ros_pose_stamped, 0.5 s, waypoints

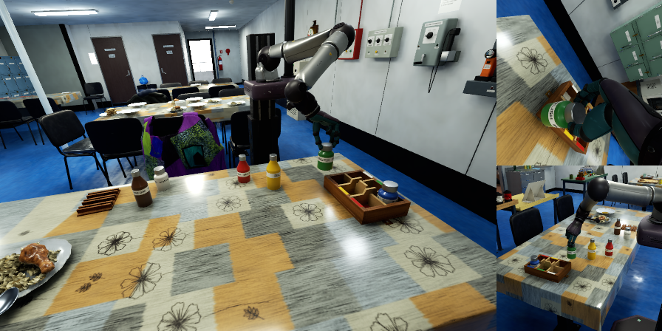R 530 81 935, 30 4 -95, -14 99 0, 35, tips 15 21 124, 24 71 125, 6 70 125, -10 43 56, -22 42 51. Base. Camera 1243 -358 1256, -88 16 -44, 21 98 -6
pose: {position: {x: 0.5301, y: 0.0808, z: 0.9353}, orientation: {x: -0.068, y: 0.986, z: 0.009, w: 0.153}}
gripper: {position: 0.0350}
thumb: {thumb_x: 0.0152, thumb_y: 0.0207, thumb_z: 0.1241}
index: {index_x: 0.0237, index_y: 0.0708, index_z: 0.1251}
middle: {middle_x: 0.0063, middle_y: 0.0704, middle_z: 0.1250}
ring: {ring_x: -0.0101, ring_y: 0.0433, ring_z: 0.0558}
little: {little_x: -0.0219, little_y: 0.0421, little_z: 0.0506}
base: {forward: 0.0000, left: 0.0000, turn_left: 0.000}

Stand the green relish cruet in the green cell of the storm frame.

pose: {position: {x: 0.6475, y: 0.1987, z: 0.9405}, orientation: {x: -0.157, y: 0.975, z: 0.019, w: 0.153}}
gripper: {position: 0.0200}
thumb: {thumb_x: 0.0173, thumb_y: 0.0484, thumb_z: 0.1160}
index: {index_x: 0.0218, index_y: 0.0563, index_z: 0.1211}
middle: {middle_x: 0.0060, middle_y: 0.0569, middle_z: 0.1200}
ring: {ring_x: -0.0102, ring_y: 0.0436, ring_z: 0.0556}
little: {little_x: -0.0215, little_y: 0.0422, little_z: 0.0505}
base: {forward: 0.0001, left: -0.0002, turn_left: 0.000}
